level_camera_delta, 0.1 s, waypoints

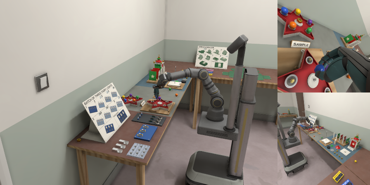R 149 755 1828, 0 100 0, -27 0 96, 17, tips 13 23 104, 20 53 105, 5 53 104. Base. Camera 1640, 0 37 93, 100 1 0

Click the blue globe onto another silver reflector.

R488503457500499500485t501515495i499492497m500493497 B500500500
